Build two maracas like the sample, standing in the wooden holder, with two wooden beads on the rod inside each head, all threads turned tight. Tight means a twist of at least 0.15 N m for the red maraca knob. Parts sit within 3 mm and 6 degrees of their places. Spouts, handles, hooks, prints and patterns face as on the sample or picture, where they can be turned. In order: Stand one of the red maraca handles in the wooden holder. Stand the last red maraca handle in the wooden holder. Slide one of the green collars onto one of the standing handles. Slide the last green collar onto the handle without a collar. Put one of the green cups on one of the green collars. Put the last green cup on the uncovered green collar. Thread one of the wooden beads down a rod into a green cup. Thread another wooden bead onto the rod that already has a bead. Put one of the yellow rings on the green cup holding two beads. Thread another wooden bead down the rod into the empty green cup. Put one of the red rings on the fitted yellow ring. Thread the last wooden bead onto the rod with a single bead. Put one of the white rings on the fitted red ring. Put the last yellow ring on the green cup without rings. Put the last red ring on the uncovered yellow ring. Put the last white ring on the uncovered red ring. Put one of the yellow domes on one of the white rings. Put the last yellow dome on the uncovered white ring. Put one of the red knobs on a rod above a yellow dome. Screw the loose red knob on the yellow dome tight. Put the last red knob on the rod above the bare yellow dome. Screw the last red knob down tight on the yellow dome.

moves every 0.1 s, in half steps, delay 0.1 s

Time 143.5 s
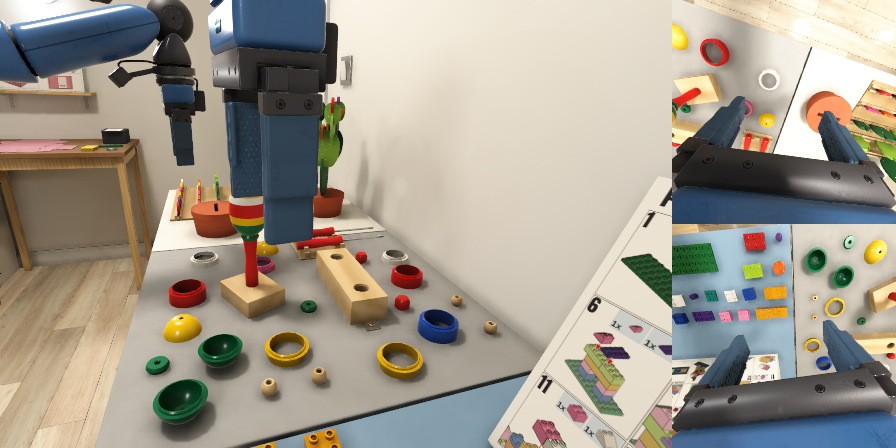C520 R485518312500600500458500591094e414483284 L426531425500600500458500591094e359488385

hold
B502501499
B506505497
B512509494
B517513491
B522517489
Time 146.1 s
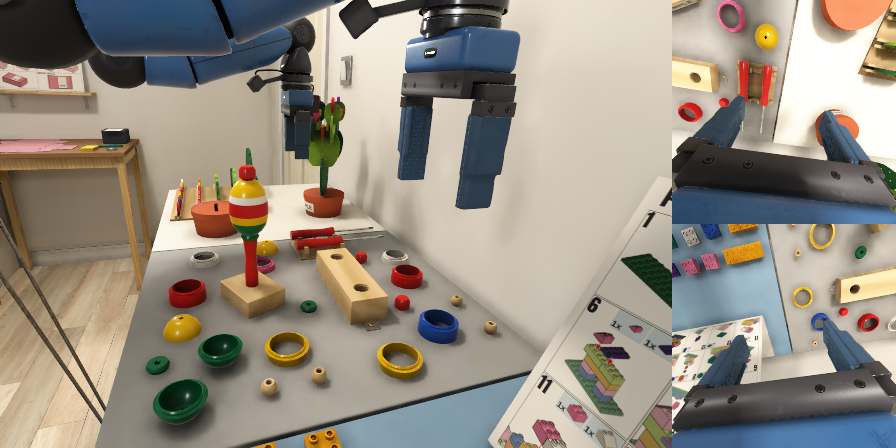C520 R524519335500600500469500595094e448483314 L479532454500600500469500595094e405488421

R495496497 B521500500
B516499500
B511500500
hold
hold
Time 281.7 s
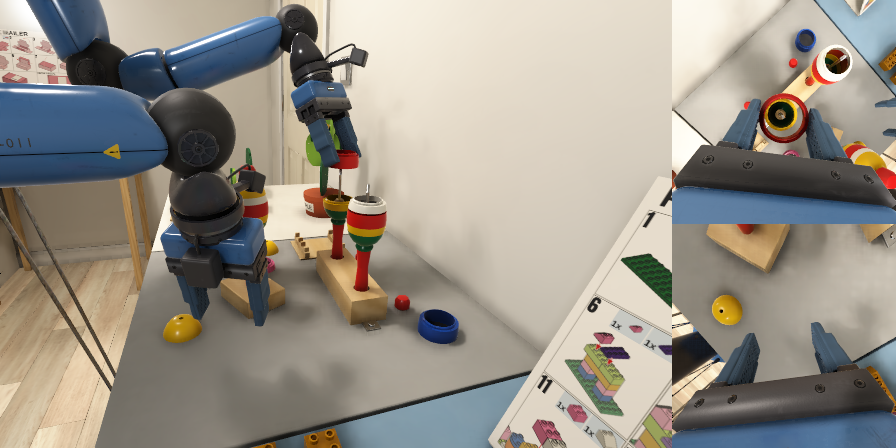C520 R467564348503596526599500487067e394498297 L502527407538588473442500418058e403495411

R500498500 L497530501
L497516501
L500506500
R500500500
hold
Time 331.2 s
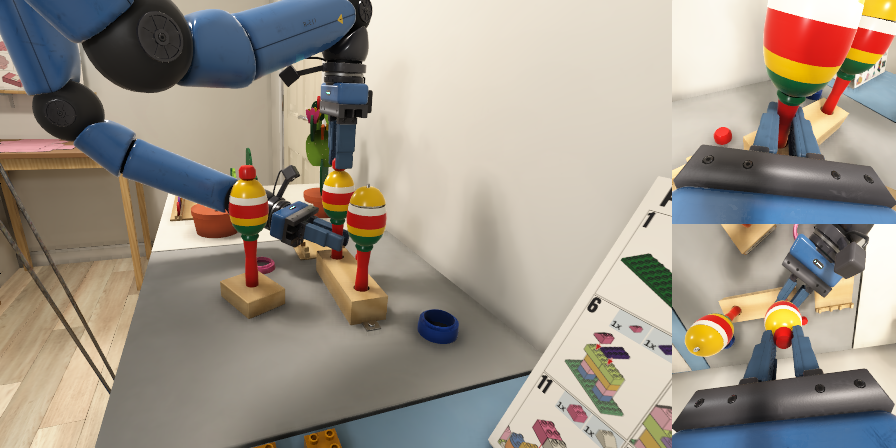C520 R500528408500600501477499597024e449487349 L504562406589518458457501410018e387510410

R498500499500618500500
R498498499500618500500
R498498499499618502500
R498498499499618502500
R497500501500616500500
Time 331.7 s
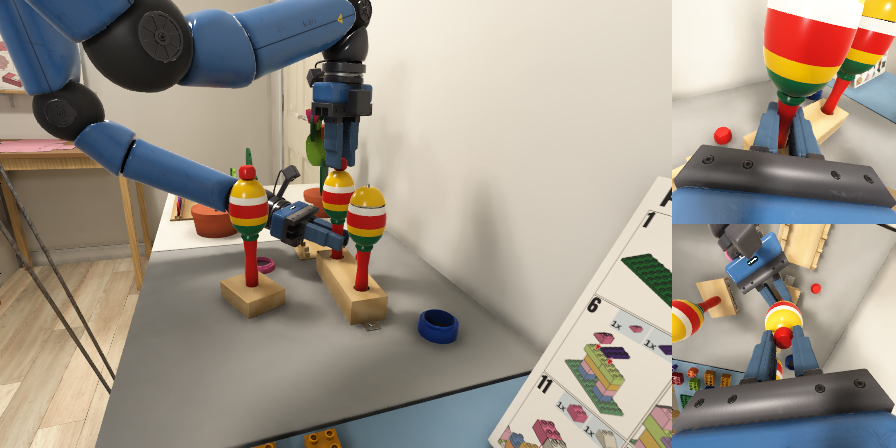C520 R500528408500600500578500562024e449487349 L504562406589518458457500410018e387510410

R497500501500616500500
R497498501499618502500
R500498500500610500510
R500498500500568500508
hold
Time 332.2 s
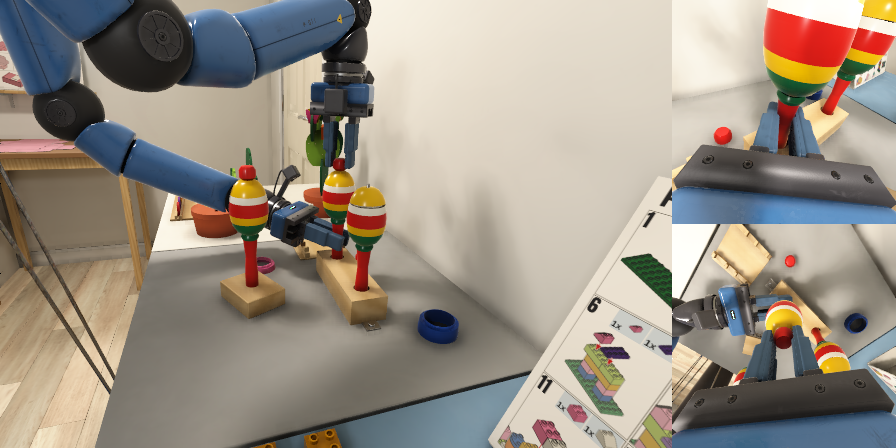C520 R500528408500600500593500464024e448487350 L504562406589518458457500410018e387510410

R500498500500504500500
R500500500500492500500
R500500500500450500500
R500500500500406500500
R500500500500388500500
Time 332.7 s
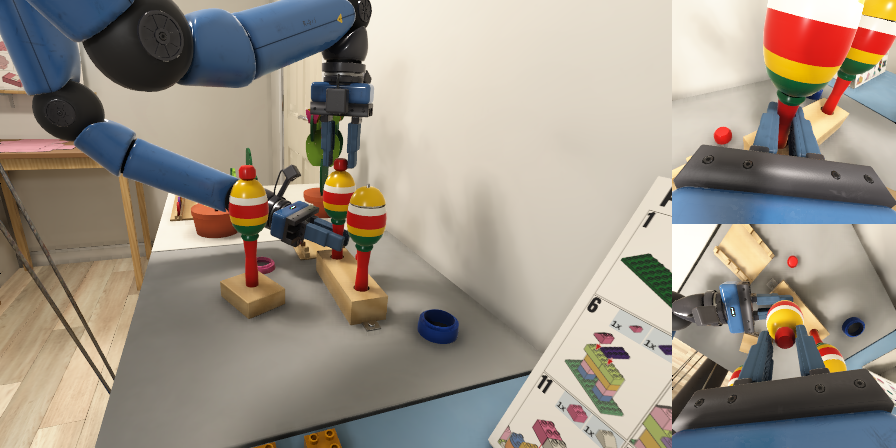C520 R500528408500600500599500485032e449487350 L504562406589519458457500410018e387510410

R500500500500384500500
R500500500500384500500
R500500500500382500500
R500500500499382502500
R500500500499384502500
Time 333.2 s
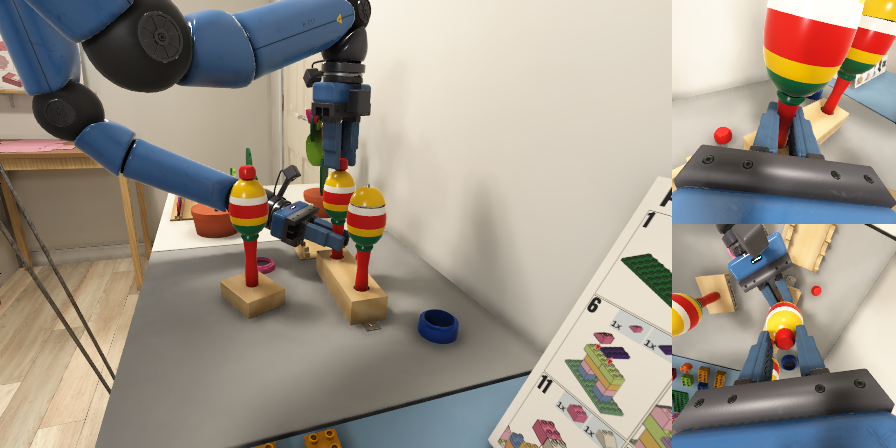C520 R500528408500600500557500582032e448487349 L504562406589519458457500410018e387510410

R500498500500384500500
R498498499500384500500
R498500499500384500500
R500500500500384500500
R500500500500382500500
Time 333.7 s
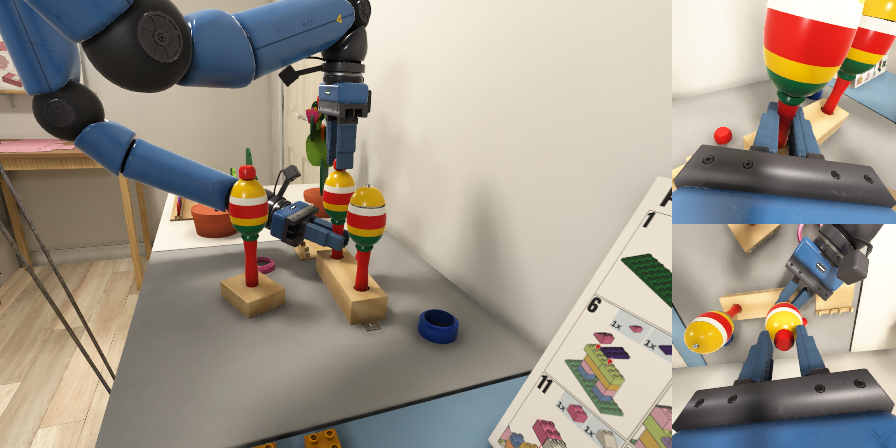C520 R500528408500600500452500588032e448487349 L504562406589519458457500410018e387510410

R500500500500384500500
R500500500500384500500
R500498500500382500500
R500498500500382500500
R500500500500384500500
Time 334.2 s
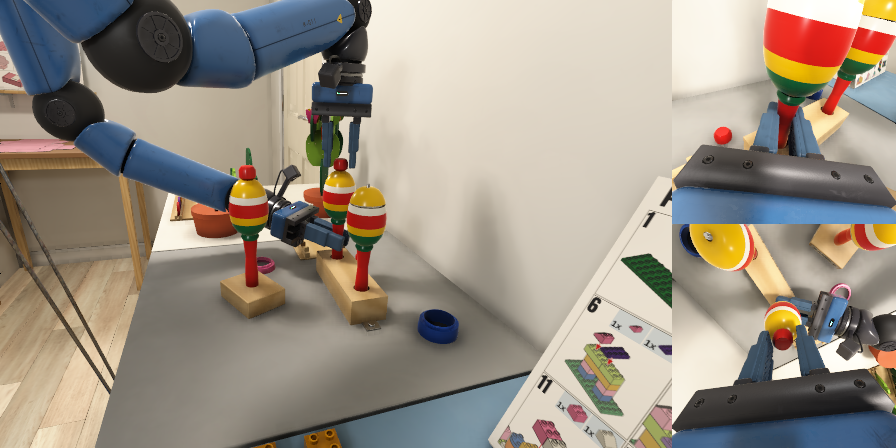C520 R500528408500600500400500495032e448487349 L504562406589519458457500410018e387510410

R500500500500384500500
R500500500500384500500
R500500500500384500500
R500500500500382500500
R500498500500384500500
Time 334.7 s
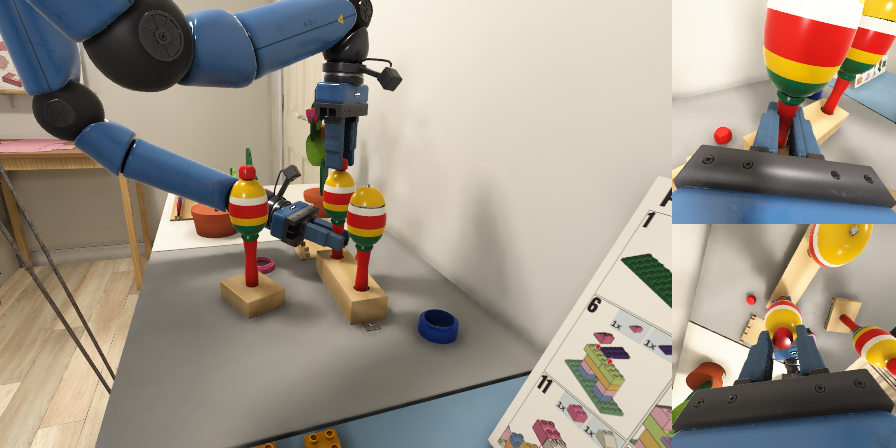C520 R500528408500600500460500408032e449487349 L504562406589519458457500410018e387510410

R500498500500392500468
R500500500500430500500
R500500500501470498500
hold
R500500500500498500500
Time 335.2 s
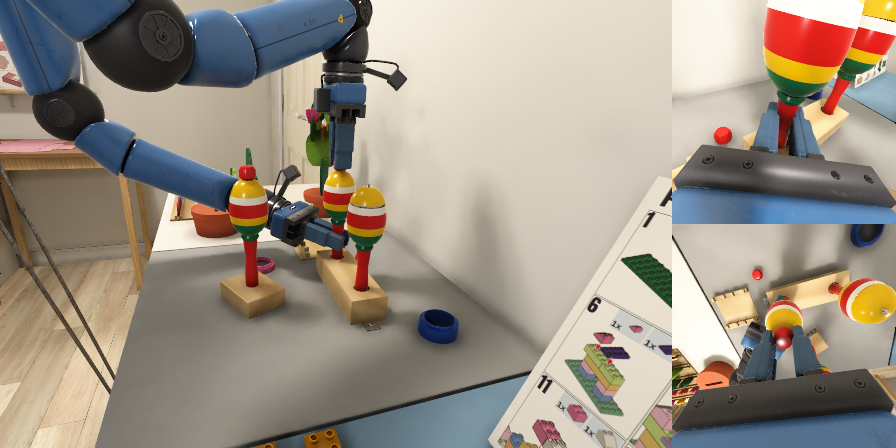C520 R500528408500600500525500403025e449487349 L504562406589519458457500410018e387510410

hold
hold
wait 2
R498500499500550500500
R498500499500600500500
R500500500500616500500
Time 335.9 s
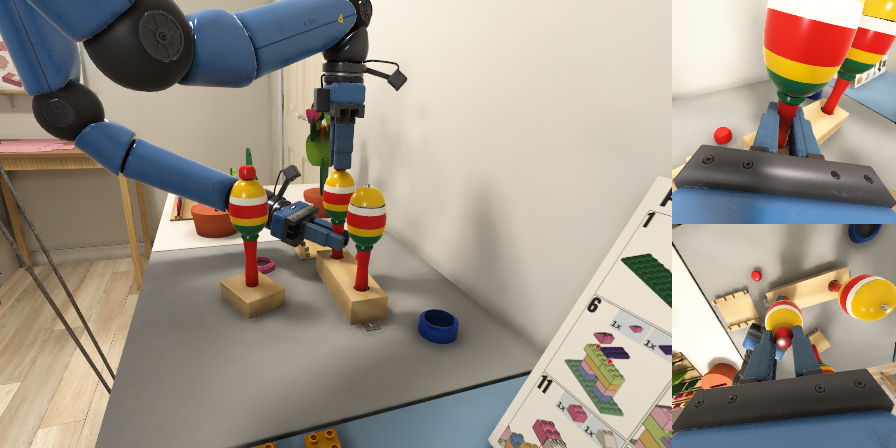C520 R500528408500600500511500401024e449487349 L504562406589519458457500410018e387510410

R500500500500618500500
R500500500500618500500
R498500499499618502500
R498500499497618501500
R498500499497616501500
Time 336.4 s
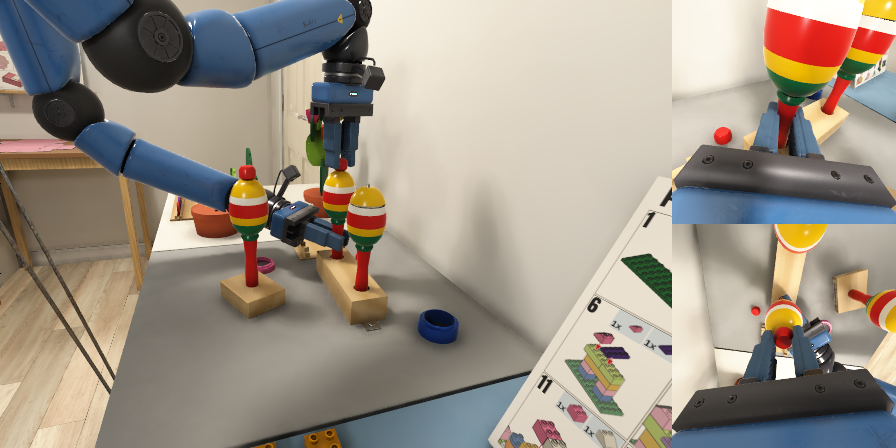C520 R500528408500600501415500447024e449487349 L504562406589519458457501410018e387510410

R498498499499616502500
R498498499500618500500
R498498499500618500500
R498498499499618502500
R498498499499618502500
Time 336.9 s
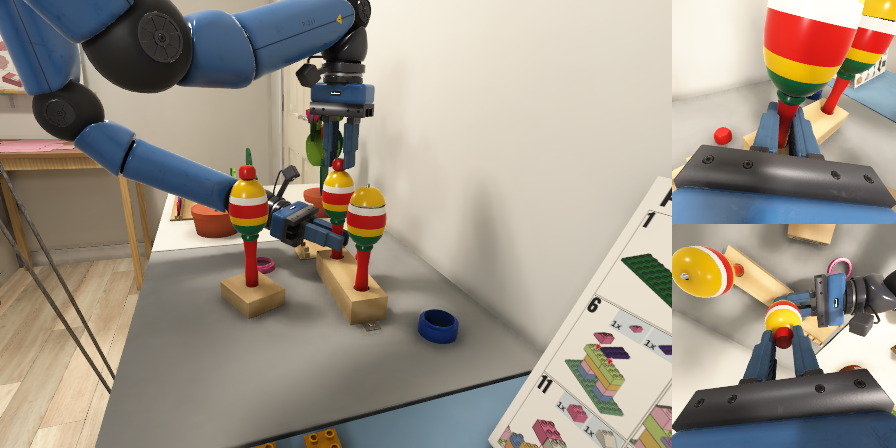C520 R500528408501600500415500553024e448487349 L504562406589518458457501410018e387510410

R498498499500618500500
R498500499500616500500
R498498499499616502500
R498498499499618502500
R498498499499618502500
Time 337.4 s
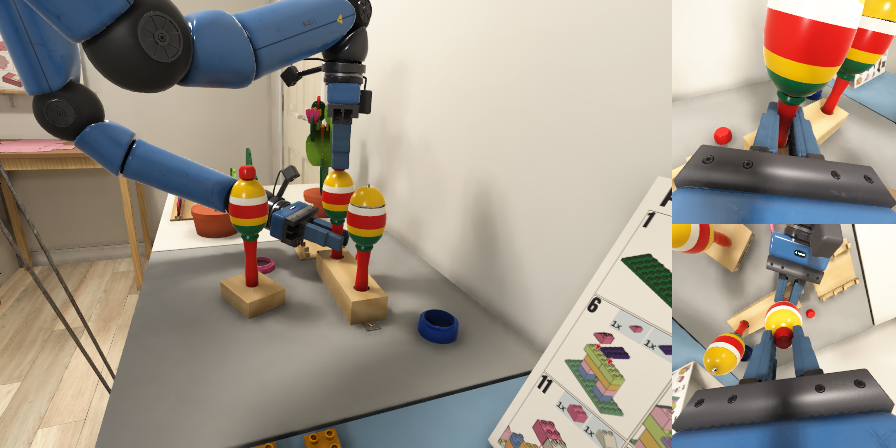C520 R500528408500600501511499599024e448487349 L504562406589518458457501410018e387510410

R498498499497618501500
R498498499497616501500
R498498499499618502500
R498498499500618500500
R497498501500616500500
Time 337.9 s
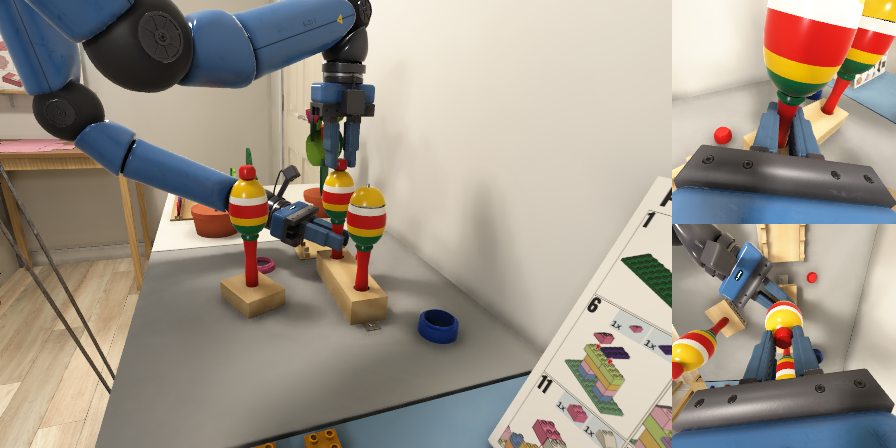C520 R500528408500600500590500544024e449487349 L504562406589518458457500410018e387510410

R497498501500608500510
R500498500499568502508
R500498500499524502500
hold
R500500500500492500500
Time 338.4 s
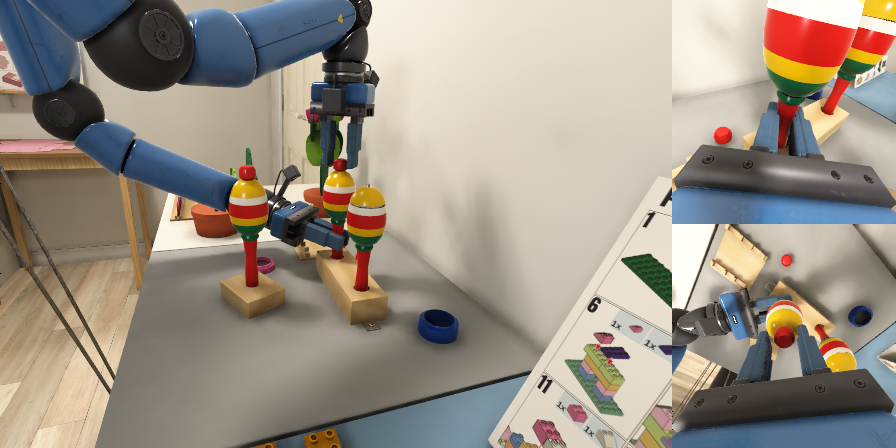C520 R500528408500600500591500460034e449487350 L504562406589519458457500410018e387510410

R500500500500450500500
R500500500500406500500
R500500500502386501500
R500500500502384501500
R500500500500384500500
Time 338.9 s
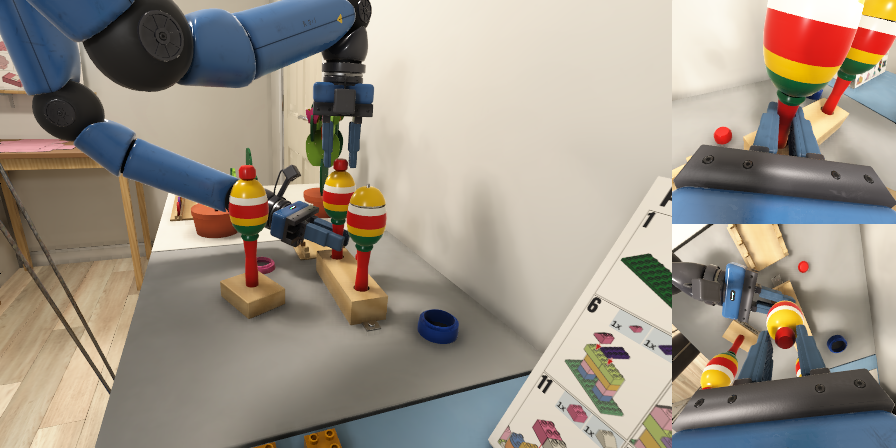C520 R500528408500600500600500507032e449487350 L504562406589519458457500410018e387510410

R500500500500384500500
R500498500500382500500
R500498500500384500500
R500500500500384500500
R500500500500382500500
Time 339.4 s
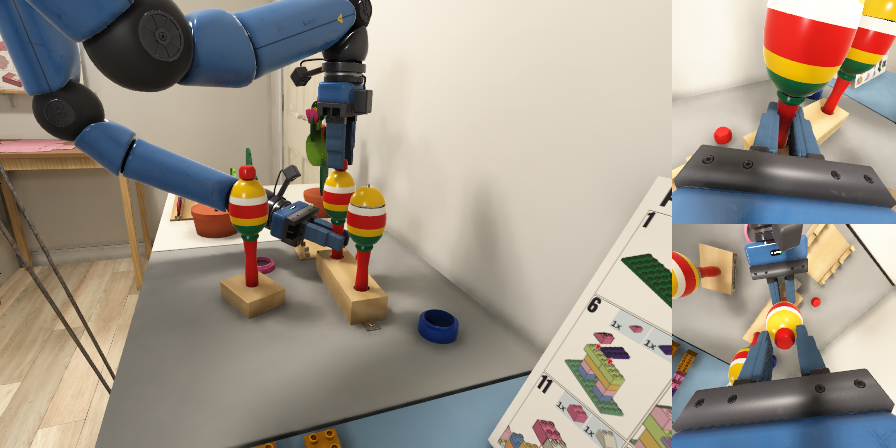C520 R500528408500600500528500596032e449487350 L504562406589519458457500410018e387510410

R498500499500382500500
R498500499500384500500
R500500500500384500500
R500500500500384500500
R500498500500384500500
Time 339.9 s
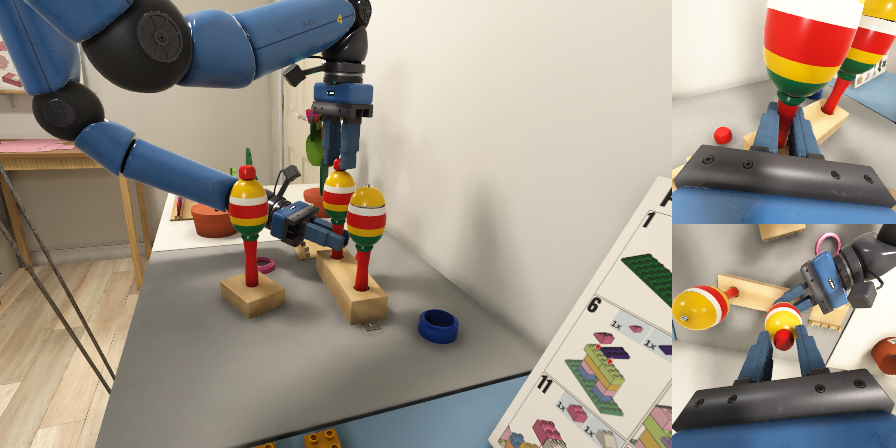C520 R500528408500600500426500567032e448487349 L504562406589519458457500410018e387510410

R500498500500382500500
R500500500500382500500
R500500500500384500500
R500500500500384500500
R500500500500384500500
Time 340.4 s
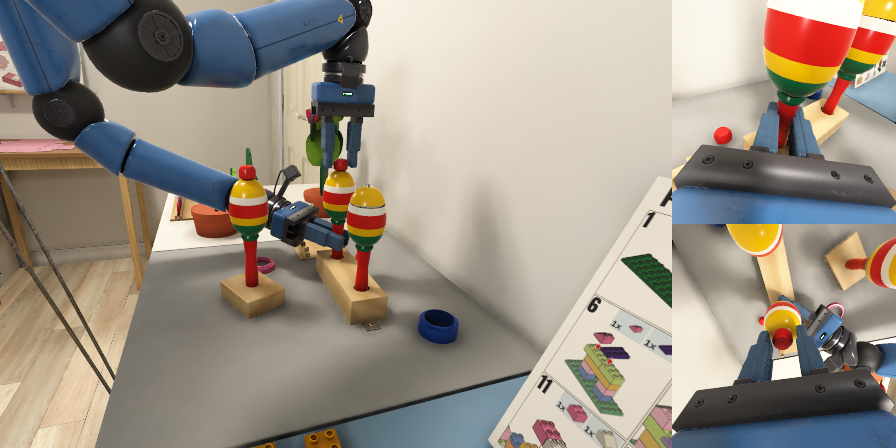C520 R500528408500600500407500463032e449487349 L504562406589519458457500410018e387510410

R500500500500384500500
R500498500500382500500
R500498500500382500500
R500500500501390498468
R500500500501430498500
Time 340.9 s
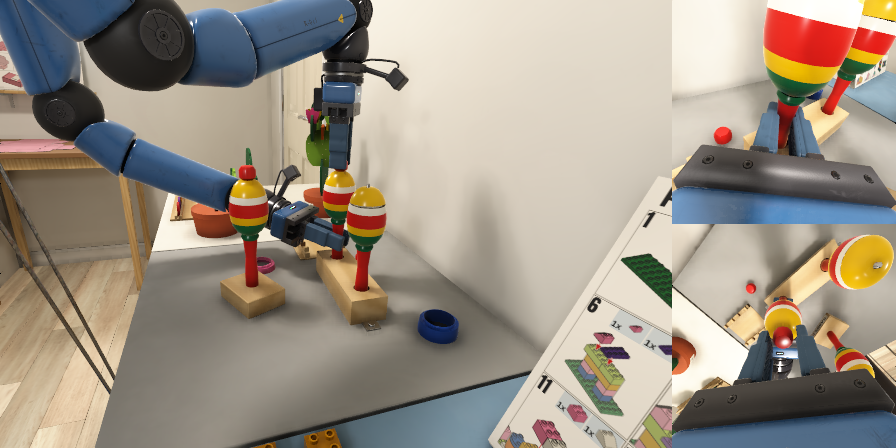C520 R500528408500600500493500400032e449487350 L504562406589519458457500410018e387510410

R500500500500472500500
hold
hold
R498500499500500500500
hold
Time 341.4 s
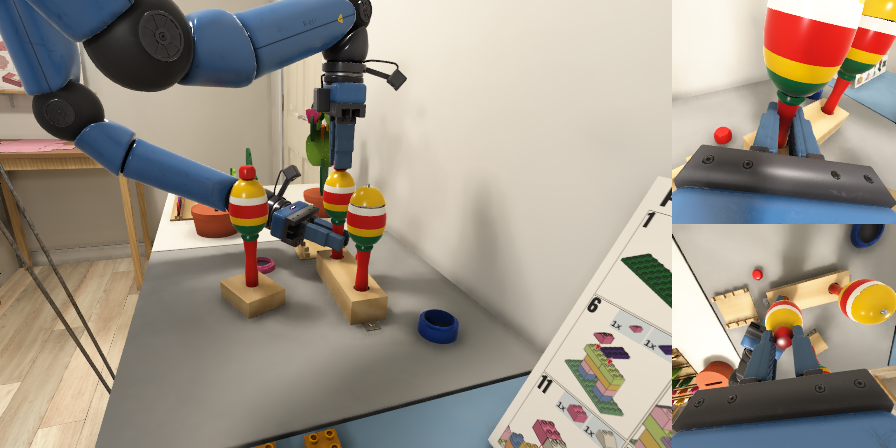C520 R500528408500600500525500403024e449487350 L504562406589519458457500410018e387510410

hold
R500500500
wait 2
R500500500500550500500
R500500500500600500500
R500500500500616500500
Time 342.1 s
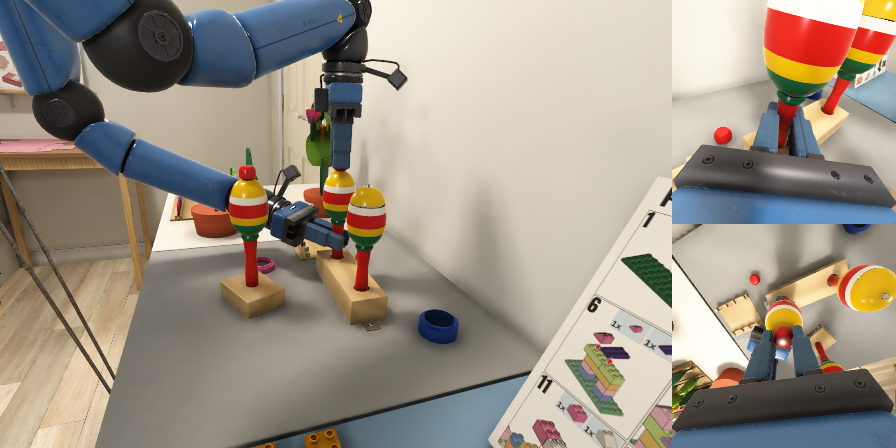C520 R500528408500600500499500400024e449487349 L504562406589519458457500410018e387510410

R500500500500616500500
R498500499500618500500
R498500499500618500500
R500500500499618502500
R501500498499618502500
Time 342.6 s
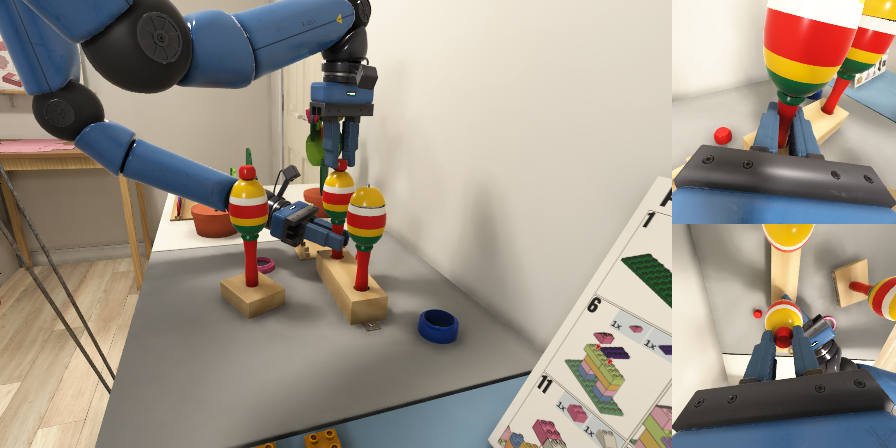C520 R500528408500600501410501457024e448487349 L504562406589519458457501410018e387510410

R499500497499616502500
R498500499499616502500
R498500499499618502500
R498500499499618502500
R498500499499618502500
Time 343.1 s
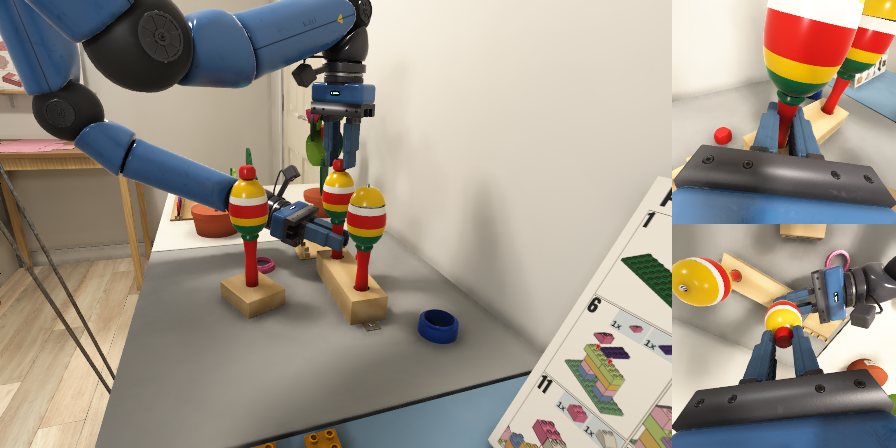C520 R500528408500600501422500562024e449487349 L504562406589518458457501410018e387510410

R498500499500618500500
R498500499500616500500
R498500499499618502500
R498500499499618502500
R498500499500616500500
